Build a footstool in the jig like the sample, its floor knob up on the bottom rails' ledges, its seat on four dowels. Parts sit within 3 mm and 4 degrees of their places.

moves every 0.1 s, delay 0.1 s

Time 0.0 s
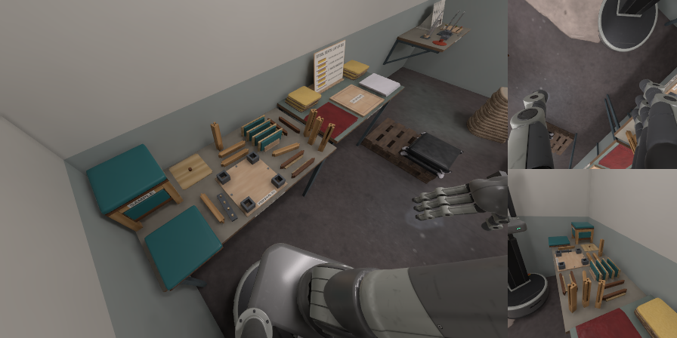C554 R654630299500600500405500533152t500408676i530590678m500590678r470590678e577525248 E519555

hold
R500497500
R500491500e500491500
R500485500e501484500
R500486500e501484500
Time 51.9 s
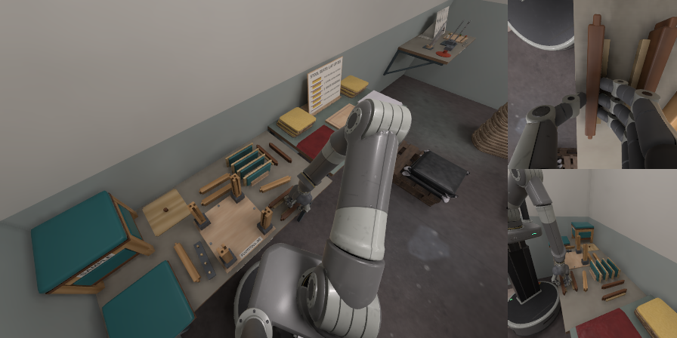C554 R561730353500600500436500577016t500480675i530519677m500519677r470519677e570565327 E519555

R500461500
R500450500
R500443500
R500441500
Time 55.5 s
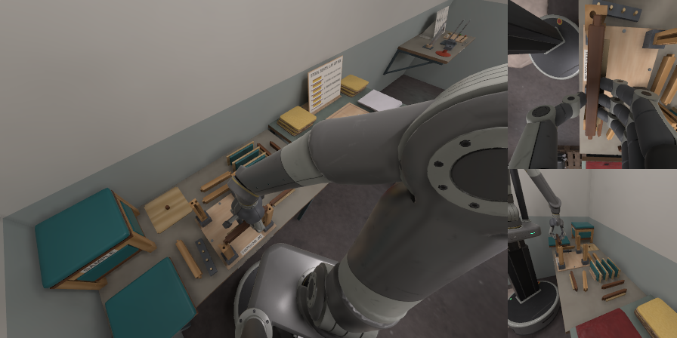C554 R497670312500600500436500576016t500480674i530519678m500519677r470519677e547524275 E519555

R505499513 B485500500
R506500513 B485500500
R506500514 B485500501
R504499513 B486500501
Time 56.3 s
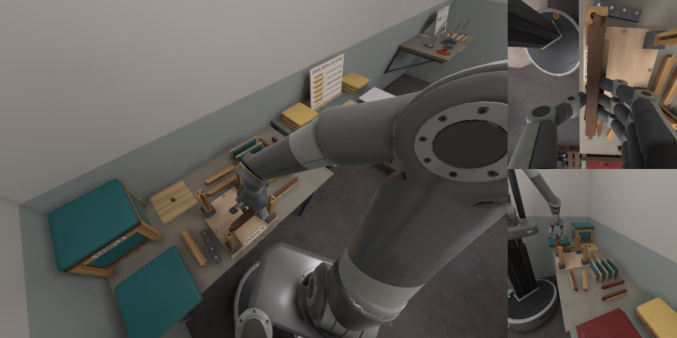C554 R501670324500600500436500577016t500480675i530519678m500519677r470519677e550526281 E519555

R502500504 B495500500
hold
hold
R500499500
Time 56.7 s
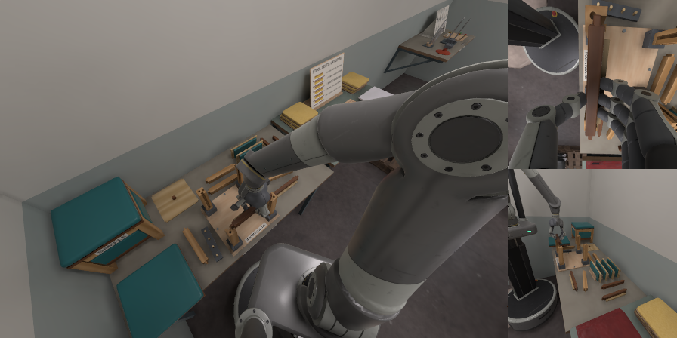C554 R502670325500600500436500577016t500480675i530519678m500519677r470519677e550526281 E519555

hold
hold
hold
R500502500499499503500
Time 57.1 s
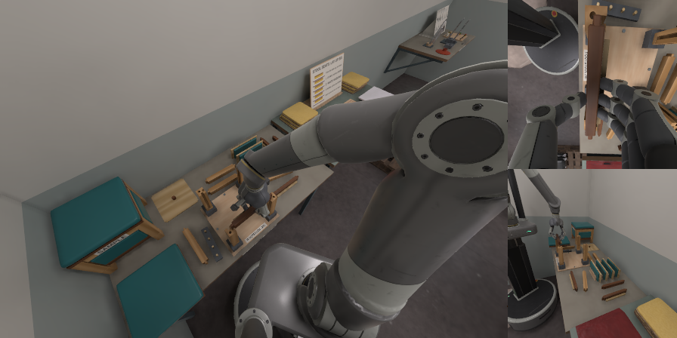C554 R502670325500600501436500577016t500480675i530519678m500519677r470519677e550526281 E519555

R500505500499499505500
R501507500500500504500
R501507500
R501504501
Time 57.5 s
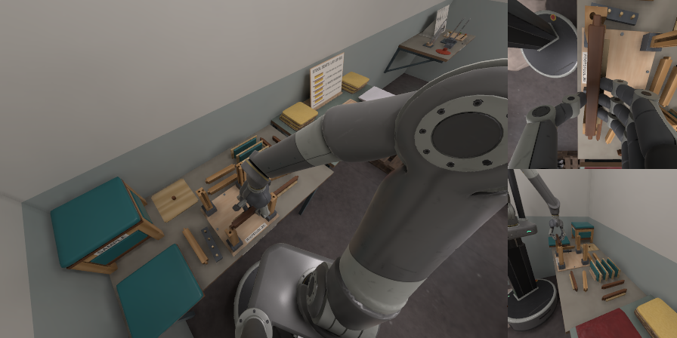C554 R502673325495600500436497577016t500480675i530519678m500519677r470519677e552527284 E519555

R502502502
R502503502501500499500
R500507500502500498500
R498515499
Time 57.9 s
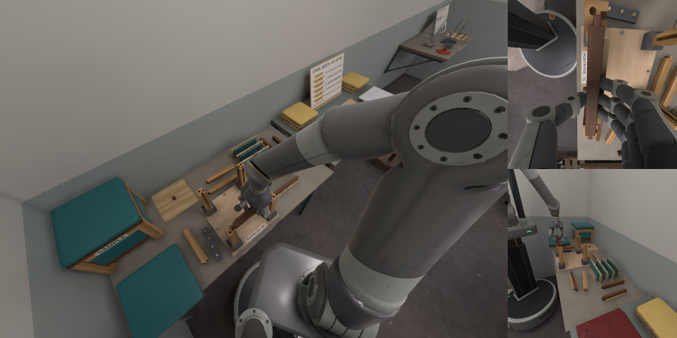C554 R502674325496600501436497577016t500480675i530519678m500519677r470519677e551528286 E519555

R498524498501500499500
R500530499
R500532499
R500532499
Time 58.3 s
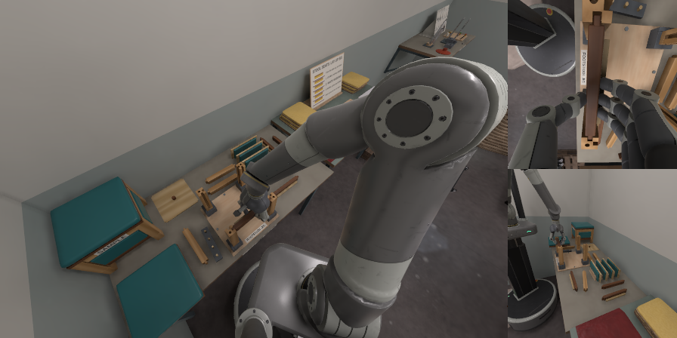C554 R502685325498600502436497577016t500480675i530519678m500519677r470519677e546533297 E519555

R500533499
R500533500
R500532500
R500531500
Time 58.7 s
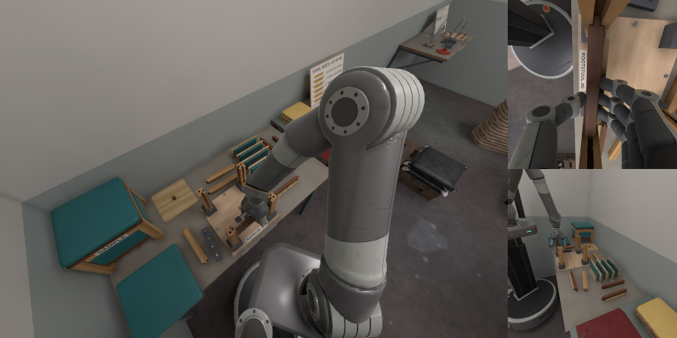C554 R502701325498600502436497577016t500480675i530519678m500519677r470519677e536541308 E519555

R500529500t500524489i500486495m500483493r500487496
R500522500
R500513500
R501505500
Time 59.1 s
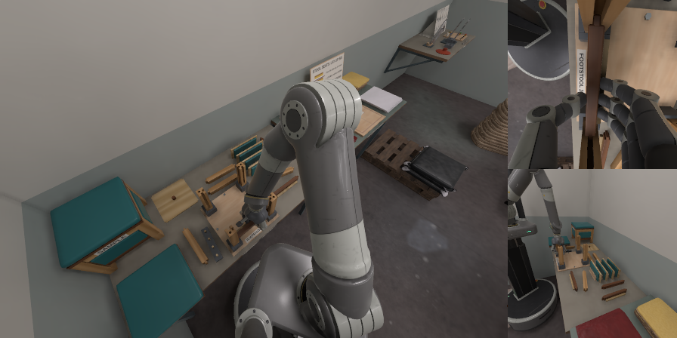C554 R502713325498600502436497577016t500480675i530519678m500519677r470519678e525548312 E519555

R500501500
hold
hold
Rt500519492i500489496m500487494r500490497
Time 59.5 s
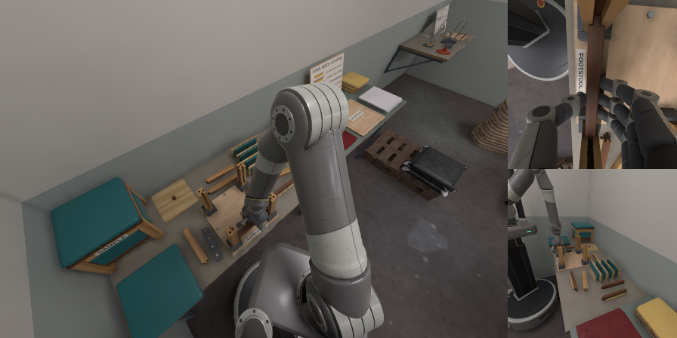C554 R502713325498600502436497577016t500480675i530519678m500519677r470519678e523548312 E519555

Rt500506498i500496499m500495498r500497499
R500499500t500499500i500501500m500501500r500501500
Rt500498500i500502500m500502500r500502500
Rt500497500i500504500m500503500r500503500
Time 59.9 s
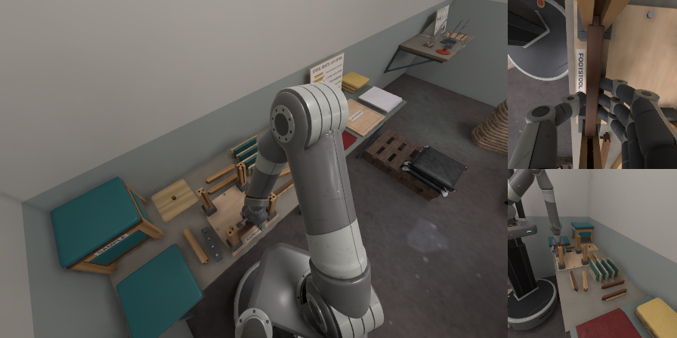C554 R502713325498600502436497577019t500478675i530520678m500520677r470520678e523548312 E519555

R500497500t500497500i500504500m500504500r500504500
R501491500t500487500i500513500m500513500r500513500
R501483499t500485500i500515500m500515501r500515500
R500472499
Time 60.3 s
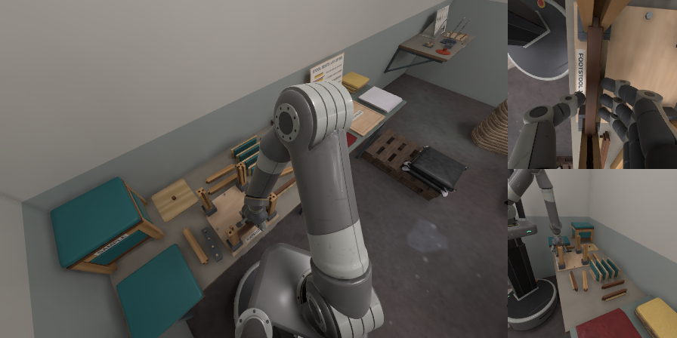C554 R502710325498600502436497576034t500471675i530528678m500528677r470528678e528545310 E519555

R500463500t500493501r500507500
R501453501m500503500e537473470
R502446502e529470457
R505445510t500499500m500501500e522473453
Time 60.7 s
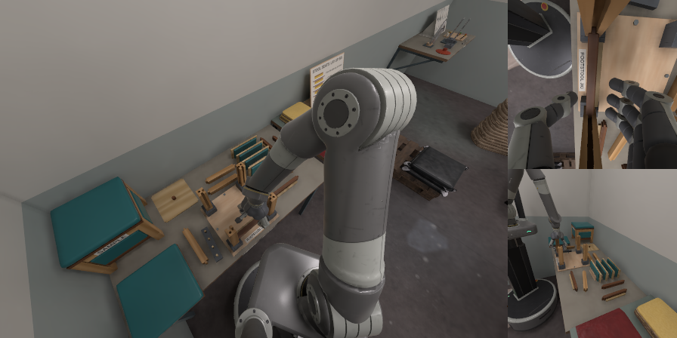C554 R502689325498600503436496577053t500461676i530537678m500537678r470537678e542533296 E519555

R510449521e519481460
R517462536
R524477548498501499500
R530492553
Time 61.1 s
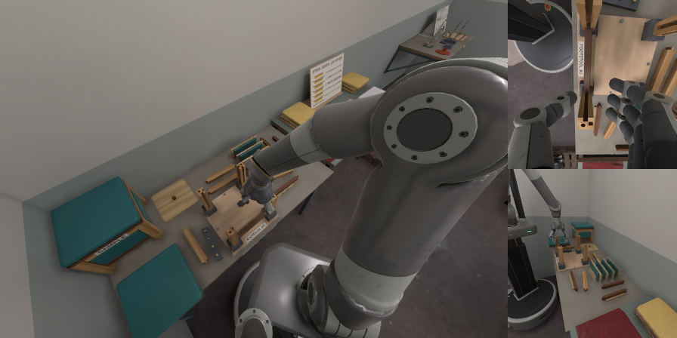C554 R508672337498600503436496577054t500460676i530537678m500537678r470537678e550528287 E519555

R532502553
R533510550
R535515549500501499500
R536520547
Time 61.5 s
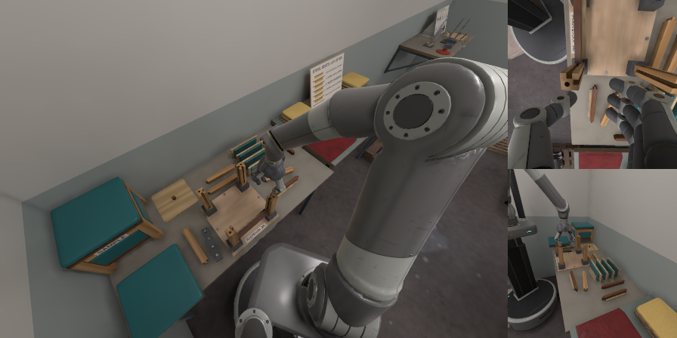C554 R524675362499600500436499577054t500460676i530537678m500537678r470537678e558536300 E519555

R536524544
R537528539501501499500
R537533535
R534540530501501499500
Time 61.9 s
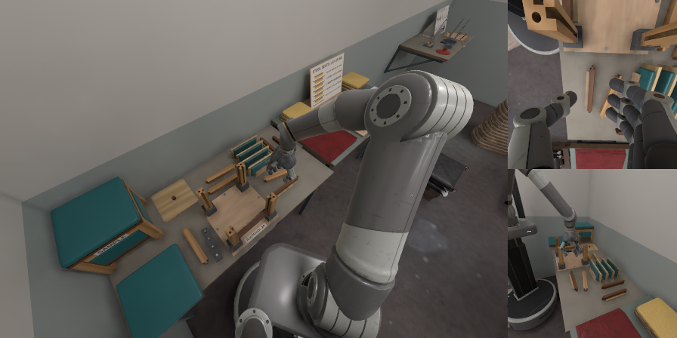C554 R538686377499600500437500578054t500460676i530537678m500537678r470537678e566548314 E519555

R531546526
R524550519
R517552512e510538525
R509545506501500500500
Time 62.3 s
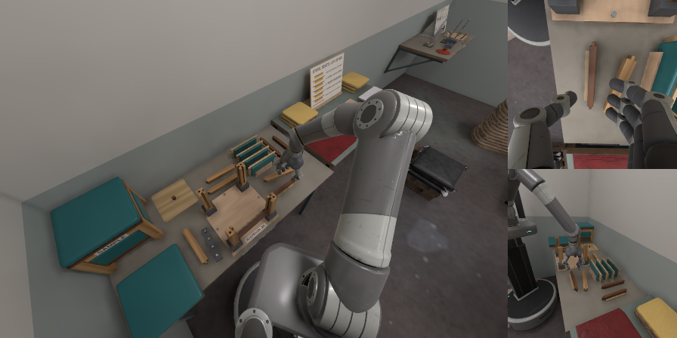C554 R551706387500600499438500578054t500460676i530537678m500537678r470537678e571565327 E519555

R504533503
R501517501
hold
hold
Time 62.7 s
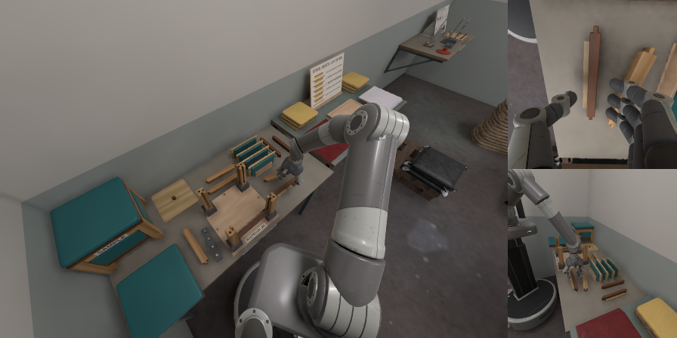C554 R553718389500600500438500578054t500460676i530537678m500537678r470537678e572571331 E519555

hold
R499510500t500504500i500497500m500497500r500497500
R500521500t500512500i500488500m500489500r500488500
R500526500t500512500m500488500
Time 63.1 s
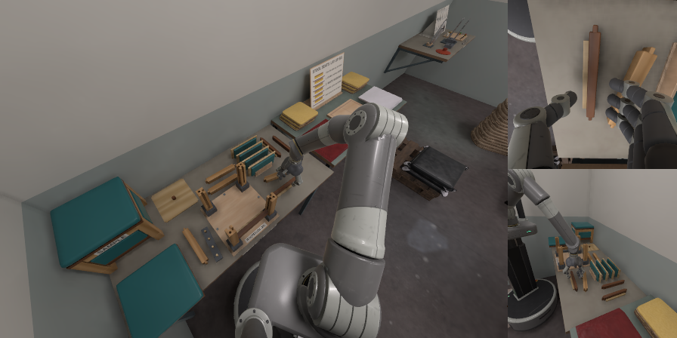C554 R552721389500600500438500578051t500462676i530536678m500536678r470536678e571574333 E519555

R500524500t500512500i500488500m500488500r500488500
R500519499t500512500i500488500m500488500r500488500
R500513499t500503499i500499500m500499500r500499500
R500506501t500512496i500494498m500494498r500494498
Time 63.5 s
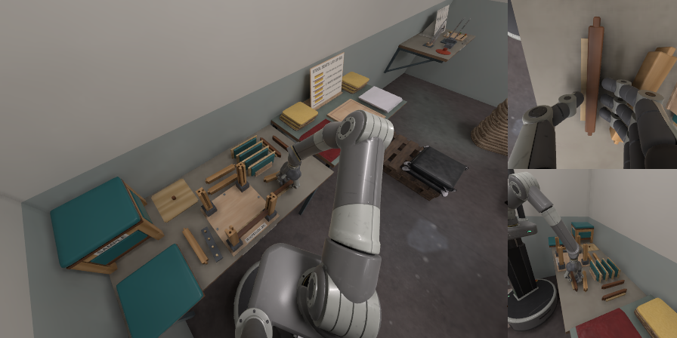C554 R552731388500600500438500578022t500476676i530521678m500521678r470521678e571580335 E519555

Rt500501500i500495500m500495500r500495500
Rt500511497i500493499m500494499r500493499
Rt500520492i500489497m500489497r500489497
Rt500529486i500485494m500486494r500486494
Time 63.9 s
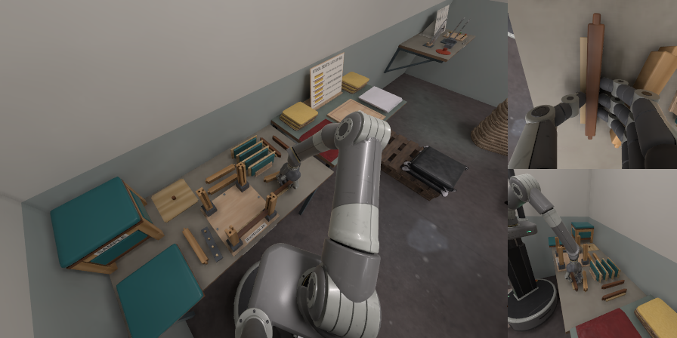C554 R552731389500600500438500578018t500478675i530519678m500519678r470519678e571581336 E519555

Rt500527487i500486494
Rm500486495r500486495
Rt500526488i500486495m500487495
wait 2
R500490499
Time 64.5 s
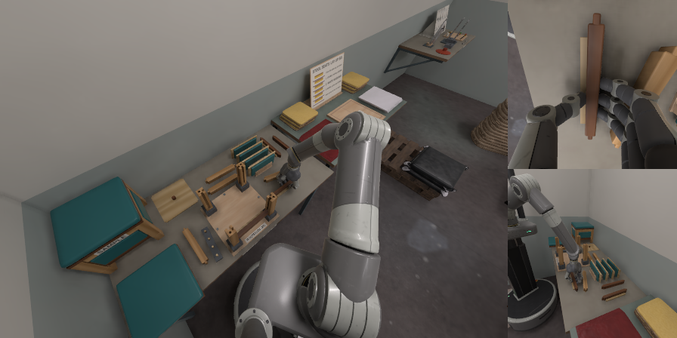C554 R552731389500600500438500578016t500479675i530519678m500519677r470519678e571581336 E519555

R500477499500501500500
R498461498500502500500
R495451496499503500500
R493445494500505500500
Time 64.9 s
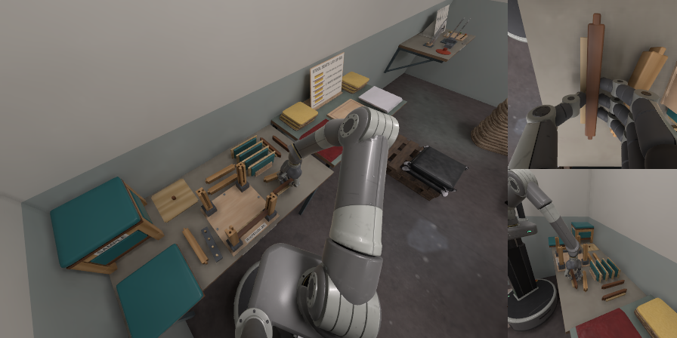C554 R552719388500600500440500580016t500479675i530519678m500519677r470519678e570569330 E519555

R491444492500506500500
R489443491499507500500
R488444490499508500500
R488445490499508500500
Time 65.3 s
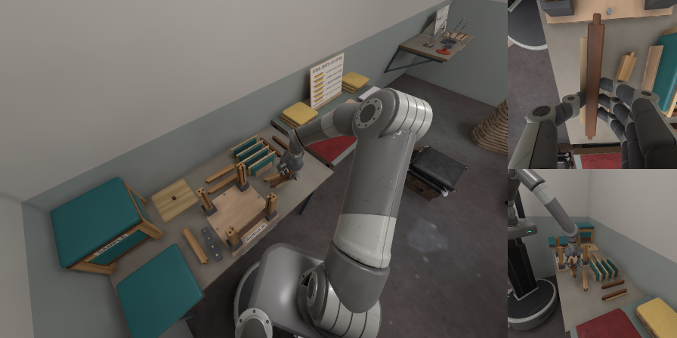C554 R548695384500600501448500585016t500479675i530519678m500519677r470519678e567551317 E519555

R488445489499508500500
R488445489499508500500e494472469
R488449490499508501500e494476471
R491460493499507501500e493482477
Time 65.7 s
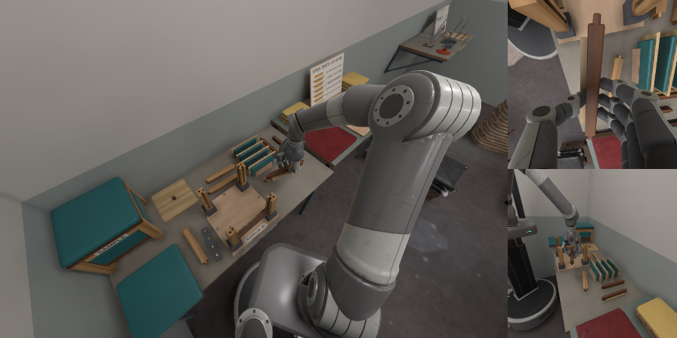C554 R542671380500600501458499591016t500479675i530519678m500519677r470519678e563539303 E519555

R494472495499504500500e494489485
R497485498
hold
hold
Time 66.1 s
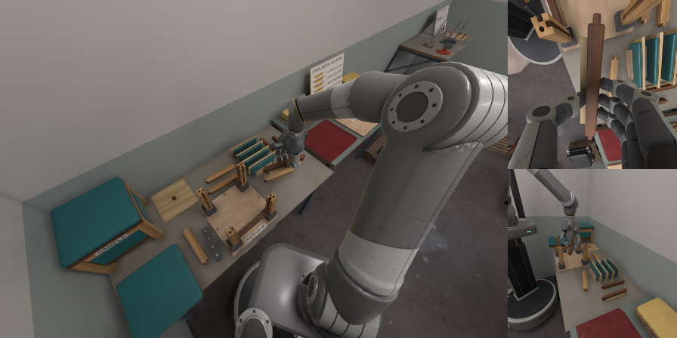C554 R540661378500600500463500593016t500479675i530519678m500519677r470519678e561536299 E519555

hold
B501500501
B509500508
B523500521
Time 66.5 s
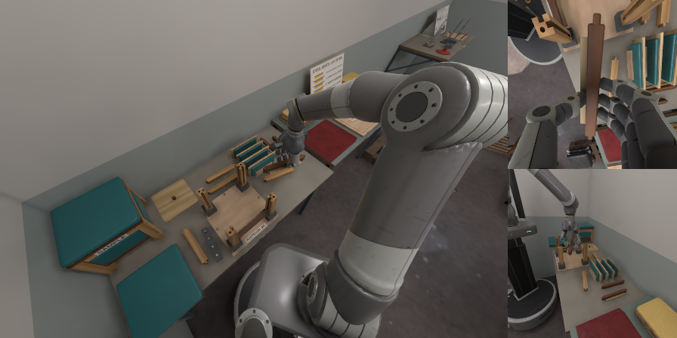C554 R540661378500600500463500593016t500479675i530519678m500519677r470519678e562536301 E519555

R499501502 B538501535
B548502545
B553502549
B552502547
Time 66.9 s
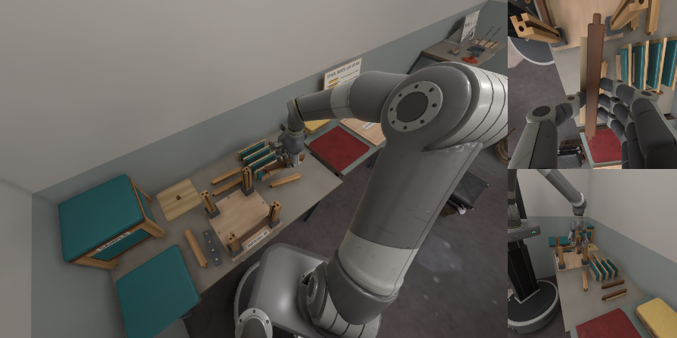C554 R540661378500600500463500593016t500479675i530519678m500519677r470519678e561536302 E519555

B546502542
B533501531
B518501515
R501498497 B505500508
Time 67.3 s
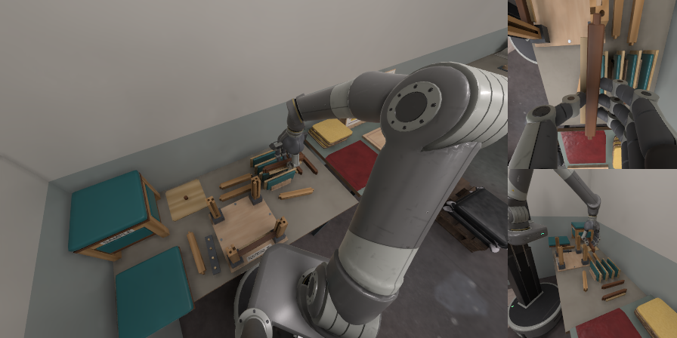C554 R540661377500600499463501593016t500479675i530519678m500519677r470519678e561536299 E519555

B500500516
B499500533
R497500501 B500500549
B500500559
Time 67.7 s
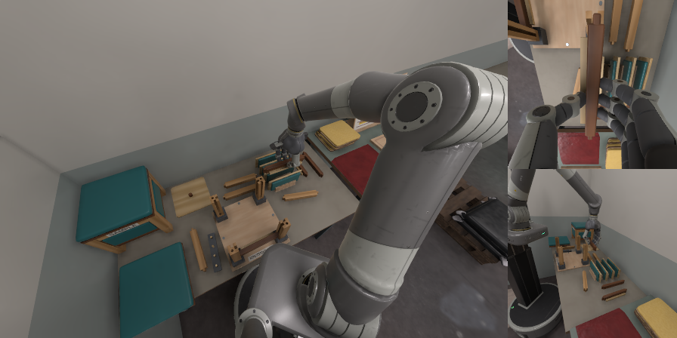C554 R540661378500600500463500593016t500479675i530519678m500519677r470519678e560536300 E519555

R499499499 B500500566
B499500568
B500500564
B500500556
